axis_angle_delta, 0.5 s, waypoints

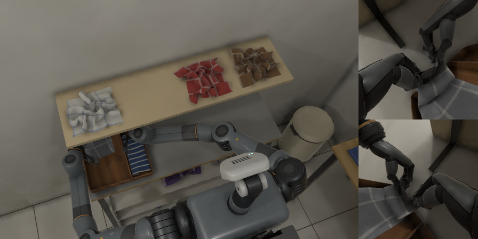R 647 312 87, 47 36 -81, 64 49 59, 0, tips 16 38 125, 24 51 125, 6 51 126, -13 48 121. L 653 390 71, 55 -22 -80, -75 28 -59, 0, tips 17 -43 122, 24 -57 125, 6 -55 124, -13 -50 121. Base. Camera -152 291 1501, 44 -19 -88, -34 -94 3

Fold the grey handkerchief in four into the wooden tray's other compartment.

right position: -3.7 0.2 -2.5; rotation: -0.57 0.79 -0.23 4.5; thumb: 0.3 2.5 -1.0; index: -0.1 -1.5 -0.6; middle: 0.0 -0.9 -0.5; ring: 0.0 0.0 0.0
left position: -2.9 0.3 -1.5; rotation: 0.32 0.90 -0.28 4.3; gripper: 0.0; thumb: 0.0 -0.6 -0.2; index: -0.1 0.6 -0.2; middle: 0.0 0.2 -0.1; ring: 0.0 0.0 0.0
base: 0.0 0.0 0.0
